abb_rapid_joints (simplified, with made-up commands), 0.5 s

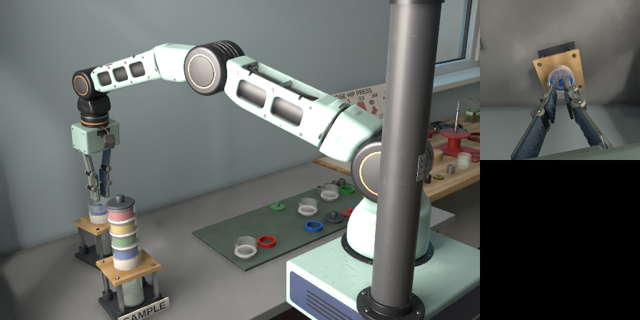R joints -21 63 -1 41 -1 68 6, 709 245 964, 14 2 -99, -25 97 -2, 16. Torso joints 388. Base. Camera -412 620 1436, 76 -55 -34, -60 -80 -3
MoveAbsJ [-21.0,63.1,-1.2,41.4,-0.7,67.8,6.2], v10, fine, tool0;
g_MoveTo 16.0;
Set_torso [388.4];
Set_base [0.0,0.0,0.0];

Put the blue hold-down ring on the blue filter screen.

MoveAbsJ [-14.2,47.2,-0.6,70.3,-0.2,55.0,-0.6], v300, fine, tool0;
g_MoveTo 11.0;
Set_base [-0.2,-0.2,0.0];
